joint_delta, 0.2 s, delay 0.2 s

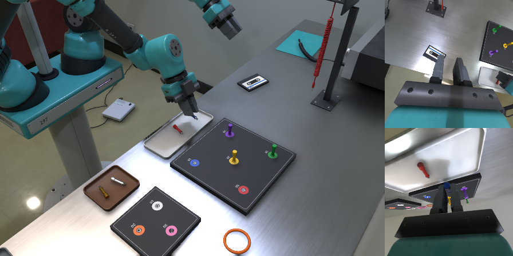R joints -27 47 112 -84 31 112, 647 47 919, 46 -3 -89, 18 98 6, 11. L joints 12 17 124 -155 15 -45, 628 317 1057, 75 5 -66, 7 -100 1, 23. Camera 1122 -577 1543, -45 60 -66, 81 59 -2

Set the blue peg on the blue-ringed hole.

R532494383917555369489 L500500500501500499500
